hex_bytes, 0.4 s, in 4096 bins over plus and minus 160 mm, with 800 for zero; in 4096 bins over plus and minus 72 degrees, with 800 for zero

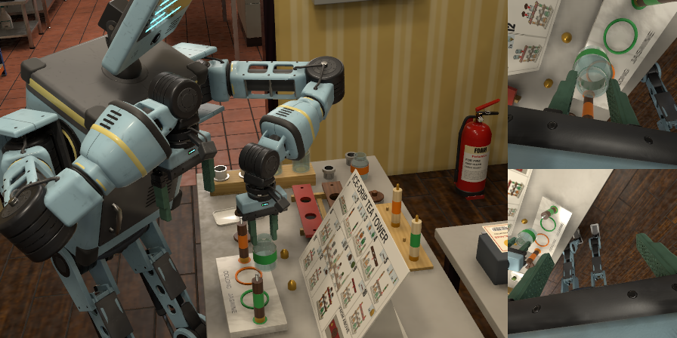R -157 621 1027, 0 100 0, -61 0 -80, 110. L -26 890 1280, 0 100 0, -93 0 -36, 40. Base. Camera 1055, -3 48 88, 100 6 0

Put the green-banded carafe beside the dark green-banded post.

800800800800800800000A13A1F89F7FF7FB7C2B53800800800
